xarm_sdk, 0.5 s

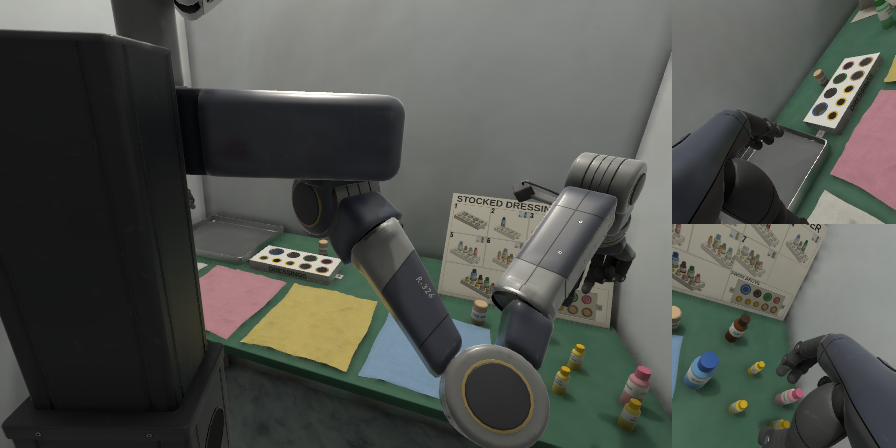R 107 -622 237, -1 0 -100, 65 -76 0, 55, tips 15 12 124, 24 81 125, 6 82 125, -10 40 66, -21 39 59. L 522 237 208, 15 -21 -97, -56 79 -26, 96, tips 15 12 123, 21 -106 124, 4 -106 125, -13 -107 122, -28 -104 102. Base. Camera -396 -202 541, 93 -2 -36, -1 -100 3
right.set_servo_cartesian([106.8, -622.1, 236.6, -179.8, 0.3, 40.2])
right.set_gripper_position(484)
right.move_thumb(15.1, 12.0, 124.3)
right.move_index(23.8, 81.5, 125.4)
right.move_middle(6.4, 81.9, 125.2)
right.move_ring(-10.1, 40.1, 66.3)
right.move_little(-21.2, 39.4, 59.4)
left.set_servo_cartesian([521.8, 236.9, 207.9, -165.0, -0.2, -144.9])
left.set_gripper_position(850)
left.move_thumb(15.1, 12.0, 123.1)
left.move_index(21.1, -105.7, 124.2)
left.move_middle(4.0, -106.2, 125.3)
left.move_ring(-12.5, -106.9, 121.6)
left.move_little(-28.1, -104.4, 102.2)
base.move(0.0, 0.0, 0.0)

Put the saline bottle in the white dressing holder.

right.set_servo_cartesian([179.6, -613.4, 188.8, -180.1, 0.3, 48.0])
right.move_thumb(15.2, 11.5, 124.3)
right.move_index(23.8, 81.9, 125.5)
right.move_middle(6.5, 81.8, 125.3)
right.move_ring(-10.2, 40.9, 65.9)
right.move_little(-20.8, 39.4, 59.3)
left.set_servo_cartesian([521.7, 236.8, 207.9, -165.0, -0.2, -144.9])
